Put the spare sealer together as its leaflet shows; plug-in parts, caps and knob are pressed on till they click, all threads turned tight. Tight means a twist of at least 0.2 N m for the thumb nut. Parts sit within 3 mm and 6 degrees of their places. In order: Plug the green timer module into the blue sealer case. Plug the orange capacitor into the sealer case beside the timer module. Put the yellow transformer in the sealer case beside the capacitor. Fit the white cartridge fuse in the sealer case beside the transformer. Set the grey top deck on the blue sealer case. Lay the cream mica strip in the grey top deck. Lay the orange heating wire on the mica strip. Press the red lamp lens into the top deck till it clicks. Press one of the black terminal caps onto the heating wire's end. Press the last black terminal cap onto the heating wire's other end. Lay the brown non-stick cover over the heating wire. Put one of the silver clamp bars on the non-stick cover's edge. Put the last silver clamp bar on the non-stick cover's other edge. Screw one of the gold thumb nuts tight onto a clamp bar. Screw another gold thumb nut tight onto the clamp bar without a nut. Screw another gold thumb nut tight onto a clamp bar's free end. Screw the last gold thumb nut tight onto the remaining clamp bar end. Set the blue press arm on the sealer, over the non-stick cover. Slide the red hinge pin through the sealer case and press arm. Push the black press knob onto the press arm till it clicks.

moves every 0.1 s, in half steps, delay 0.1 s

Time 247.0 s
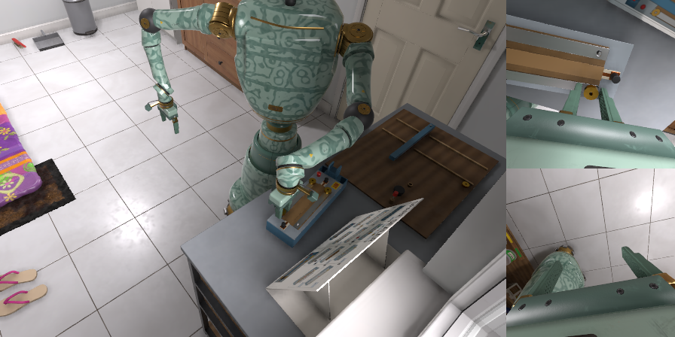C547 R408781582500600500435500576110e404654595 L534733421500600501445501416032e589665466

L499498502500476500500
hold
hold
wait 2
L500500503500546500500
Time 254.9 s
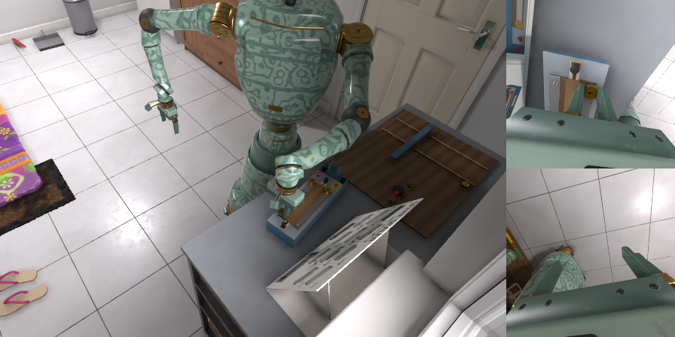C547 R408781582500600500435500576110e404654595 L533733421500600501441499581023e587669467

L504500501500618500500
L504500501500622500500
L504500501500622500500
L504500501499620502500
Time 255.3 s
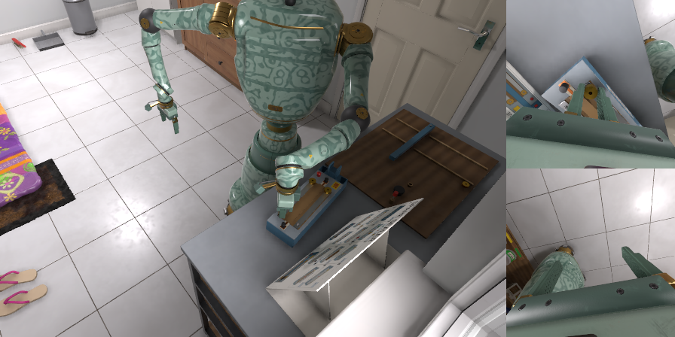C547 R408781582500600500435500576110e404654595 L533733421500600501526499597023e587670468

L503500500499620502500
L504500498500620500500
L504500498499620502500
L504500498499620502500
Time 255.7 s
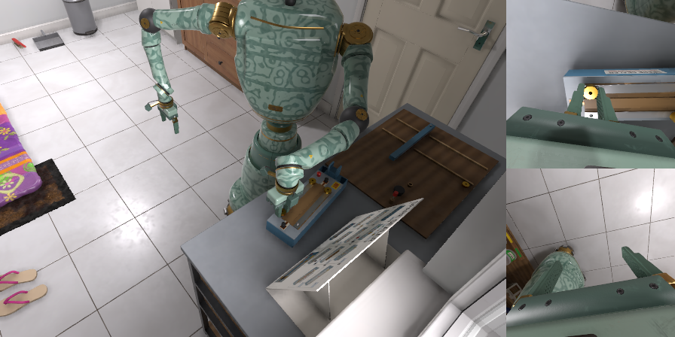C547 R408781582500600500435500576110e404654595 L533733421500600502591499541023e587672468

L504500498499620502500
L504500498499622502500e503500500
L503500500499620502500
L503500500499620502500
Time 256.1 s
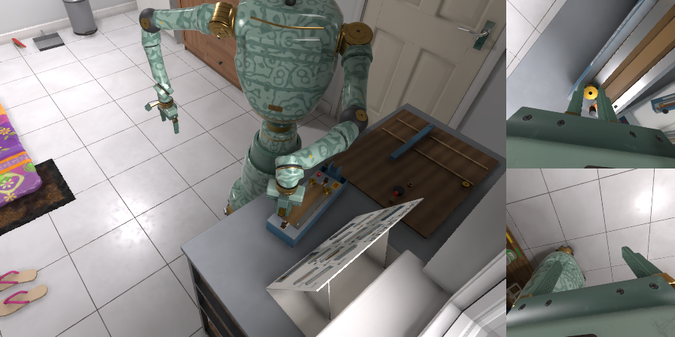C547 R408781582500600500435500576110e404654595 L534733421500600502589501454023e587672469

L503500500499614502500
L503500500499584502500
L503500500500554500510
L503500500500524500509
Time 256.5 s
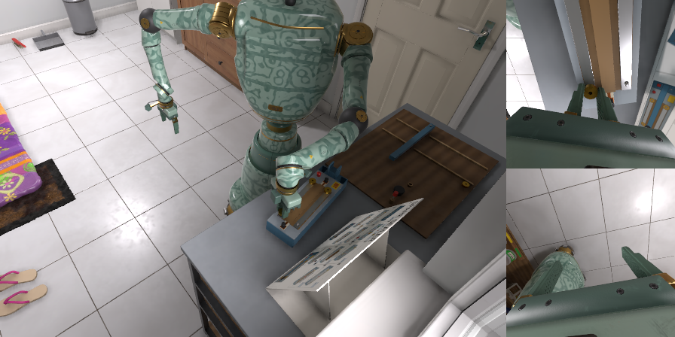C547 R408781582500600500435500576110e404654595 L534733421500600501537501407023e587673469

hold
hold
L500500500500492500500
L500500500500454500500
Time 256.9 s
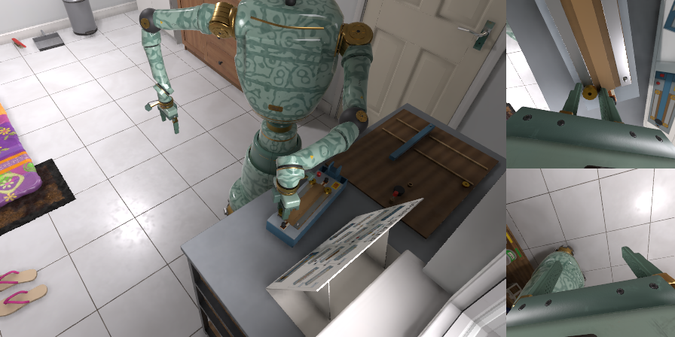C547 R408781582500600500435500576110e404654595 L534733421500600501531501405032e587673469

L499498502500414500500
L500498500500394500500
L500498500500388500500e503492497
L500500500501390498500
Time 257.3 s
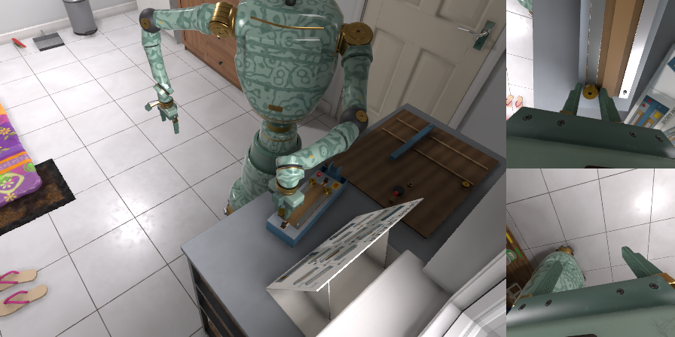C547 R408781582500600500435500576110e404654595 L534733421500600501582501443032e587672469

L500498500501390498500
L502498501500390500500
L502498501500388500500
L502500501500390500500
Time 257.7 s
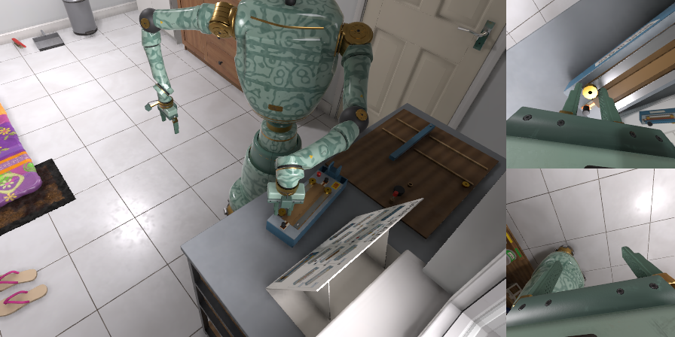C547 R408781582500600500435500576110e404654595 L534733421500600501598500521032e587672468

L500498500501390498500
L500498500501390498500e499490494
L499500502500388500500
L502500501500388500500
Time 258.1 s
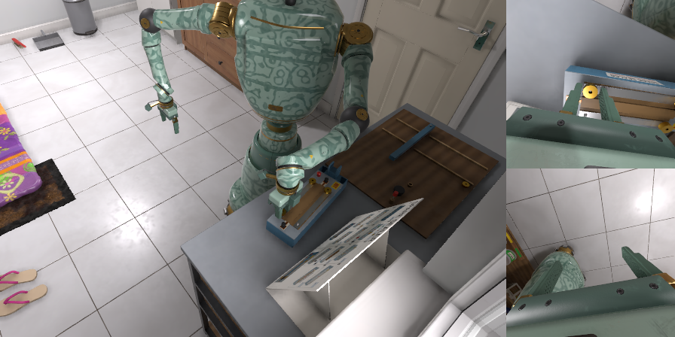C547 R408781582500600500435500576110e404654595 L534733421500600501550499587032e588671468

L500498500501390498500
L500498500501390498500
L499500502500390500500
L502500501500390500500
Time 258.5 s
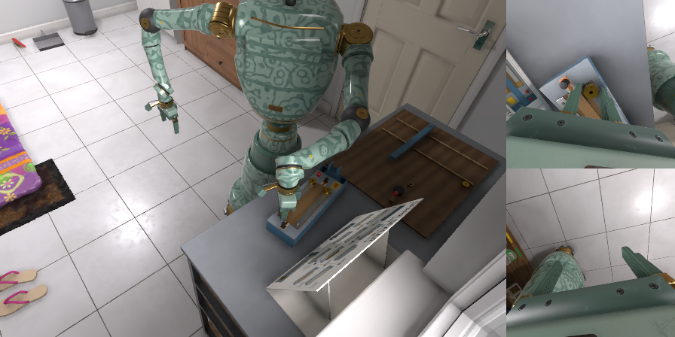C547 R408781582500600500435500576110e404654595 L534733421500600501469499595032e587670468

L502498501500392500500
L500498500500390500500
L499500502502390501500e501488496
L499500502502390501500
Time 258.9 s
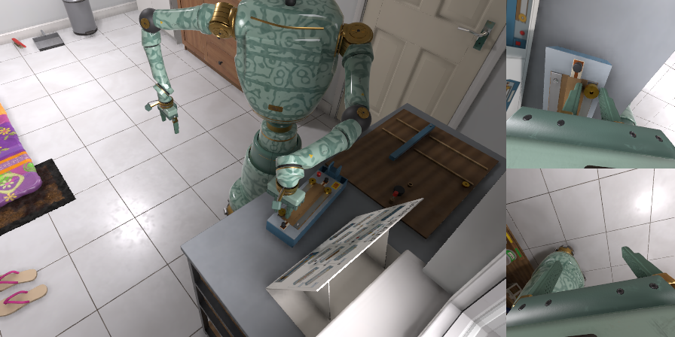C547 R408781582500600500435500576110e404654595 L534733421500600501409500542032e588669467

L503498500500394500500
L502498501500418500500
L502500501500452500468
L500500500500478500500
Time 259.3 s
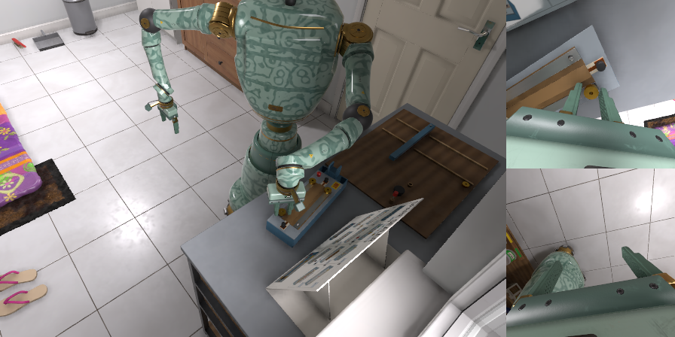C547 R408781582500600500435500576110e404654595 L534733421500600501403500476030e588667467

L503500500501492498500
hold
hold
hold
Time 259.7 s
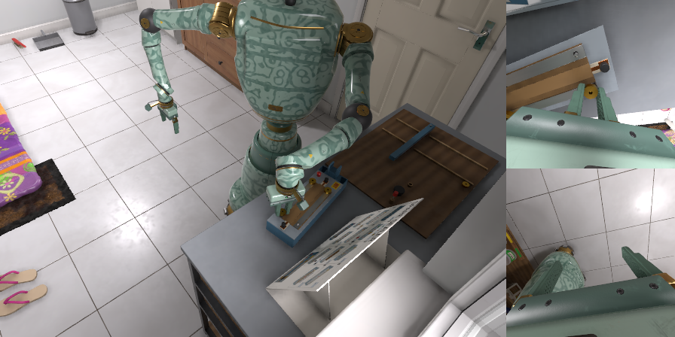C547 R408781582500600500435500576110e404654595 L534733421500600501405500469023e588667467

L503500500500550500500
L503500500500600500500
L503500500499618502500
L503500500499618502500
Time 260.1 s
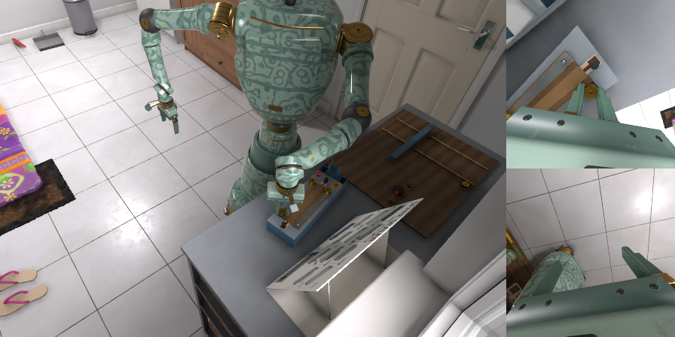C547 R408781582500600500435500576110e404654595 L534733421500600501403500526023e588669467

L503500500499618502500
L503500500500620500500
L503498500500620500500
L502498501500618500500
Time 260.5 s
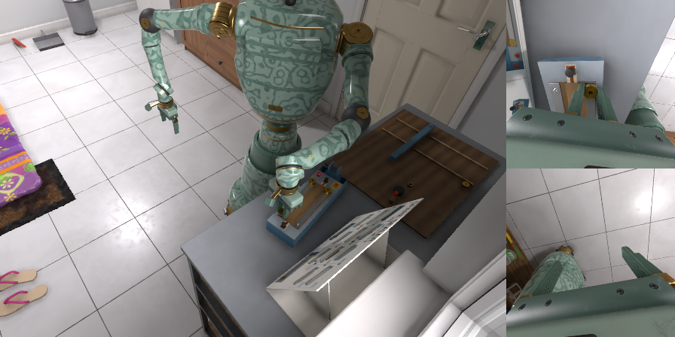C547 R408781582500600500435500576110e404654595 L534733421500600502458499591023e587670468

L502498501499620502500
L502498501499620502500e501500498
L502498501499618502500
L502498501500620500500
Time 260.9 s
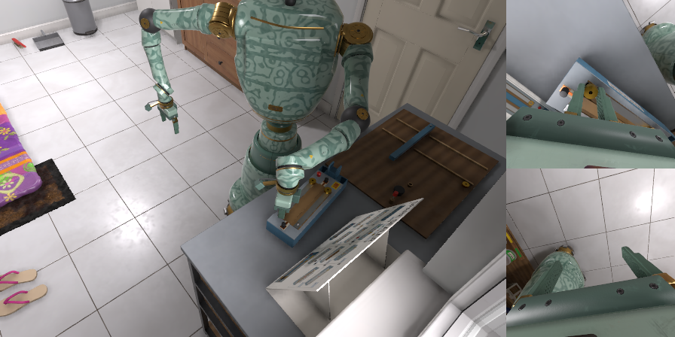C547 R408781582500600500435500576110e404654595 L534733421500600502544499590023e587671468

L502498501500618500500
L502498501499618502500
L502498501499618502500
L502498501499620502500
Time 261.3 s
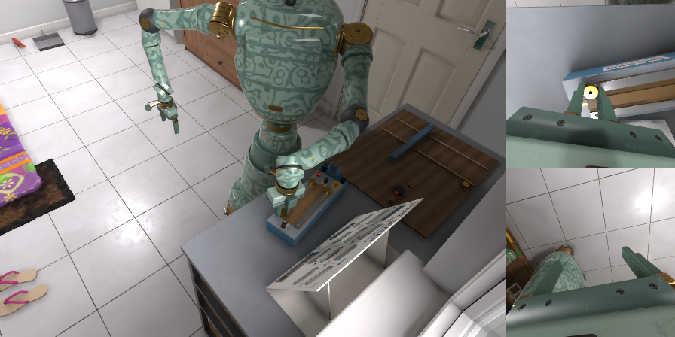C547 R408781582500600500435500576110e404654595 L534733421500600502597500525025e587672468

L502498501498624499500
L503498500498616499500
L503500500500586500500
L503500500500554500500
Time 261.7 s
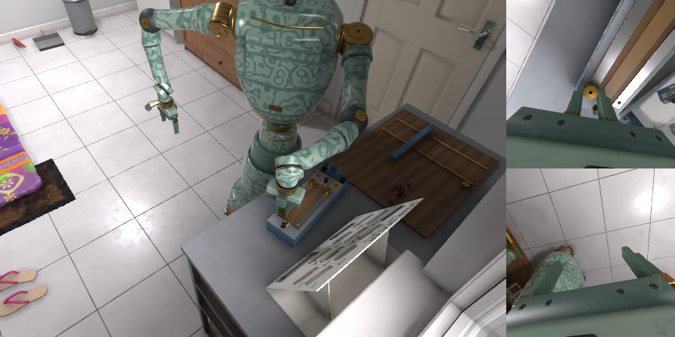C547 R408781582500600500435500576110e404654595 L533733421500600501585501448025e586673469

L504500501500526500500
L503500500500510500500
hold
hold
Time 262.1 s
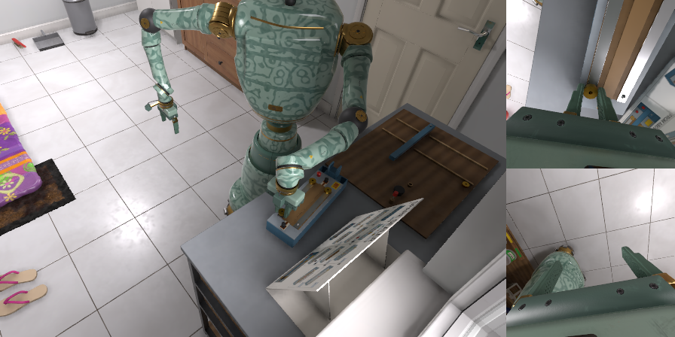C547 R408781582500600500435500576110e404654595 L533733421500600501579501439024e586673469

L502500501
L502502501
hold
L502502501500500500510
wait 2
L500500500
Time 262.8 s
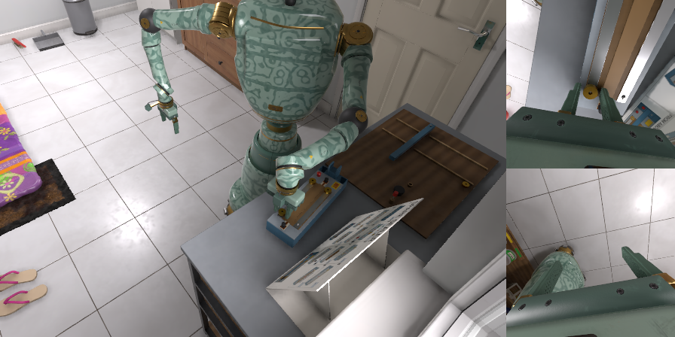C547 R408781582500600500435500576110e404654595 L534733421500600501579501439034e586673469

L500498500
L499488502
L500474500
L500454500e512476489
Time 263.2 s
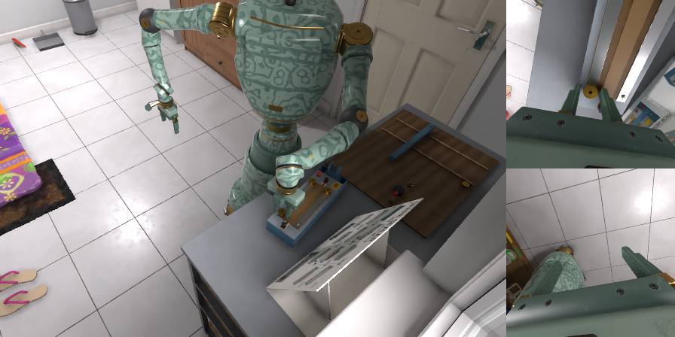C547 R408781582500600500435500576110e404654595 L534731421500600501579501438034e587672469

L502438501
L502444501
L500460500
L500480500
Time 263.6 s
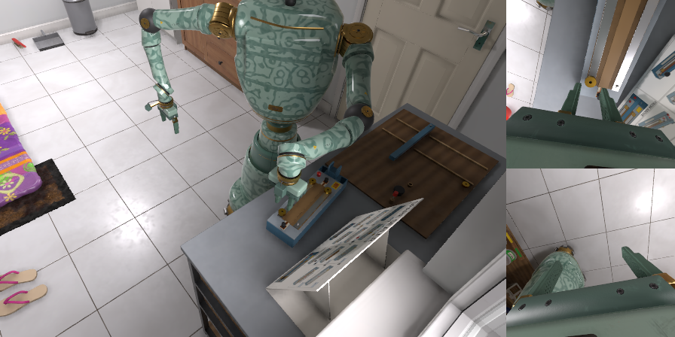C547 R408781582500600500435500576110e404654595 L534720421500600501579501439034e589667466

hold
hold
B499501499
B494504499
B484511500
